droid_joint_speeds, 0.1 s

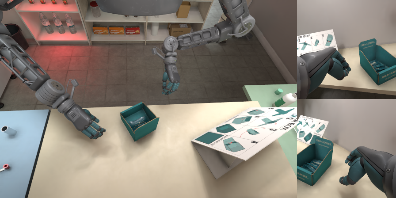R joints 15 70 -59 114 88 -6 -11, 406 -189 114, 4 48 -88, 84 46 28, 50, tips 15 14 124, 21 80 125, 4 79 125, -12 80 122. L joints -9 51 -74 134 -56 -77 121, 248 115 114, 40 -30 -87, -88 -39 -27, 0, tips 11 -43 121, 21 -49 125, 3 -52 126, -13 -51 121. Torso joints 528. Camera 660 -44 745, -51 10 -86, 9 99 7

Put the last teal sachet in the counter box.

[0.15, 0.03, -0.18, -0.04, 0.85, 0.08, -0.81, 0.48, 0.000, 0.000, 0.000, 0.000, 0.000, 0.000, 0.000, 0.000, 0.000, 0.000, 0.000, 0.000, 0.00, 0.01, 0.00, 0.00, 0.00, 0.00, 0.01, 1.00, 0.000, 0.000, 0.000, 0.000, 0.000, 0.000, 0.000, 0.000, 0.000, 0.000, 0.000, 0.000, 0.002]
